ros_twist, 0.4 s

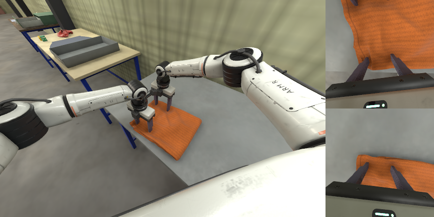R 599 -161 822, 3 2 -100, -78 -63 -4, 80. L 488 -19 822, 4 3 -100, -77 -63 -5, 80. Base. Head -17 49. Camera 144 -23 1339, 63 -20 -75, -30 -96 0

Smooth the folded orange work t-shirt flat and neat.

right_twist: {linear: {x: 0.003, y: 0.042, z: 0.003}, angular: {x: 0.00, y: 0.00, z: 0.36}}
right_gripper: {position: 0.080}
left_twist: {linear: {x: -0.045, y: -0.004, z: 0.000}, angular: {x: 0.00, y: -0.01, z: 0.36}}
left_gripper: {position: 0.080}
cmd_vel: {linear: {x: 0.000, y: 0.000}, angular: {z: 0.000}}
head: {pan: 0.00, tilt: 0.00}
